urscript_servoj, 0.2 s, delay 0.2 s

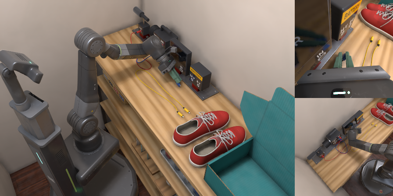R joints 11 24 93 -53 65 84, 493 -286 35, -2 -73 -68, -94 -23 27, 11. Torso joints 249. Camera -486 -848 1110, 54 42 -73, 59 -81 -3
servoj([0.1875, 0.4246, 1.6259, -0.9212, 1.1379, 1.4624])
rq_move(230)
set_torso([0.249])

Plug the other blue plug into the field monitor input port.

servoj([0.2102, 0.3453, 1.7335, -0.9198, 0.9895, 1.5856])
rq_move(231)
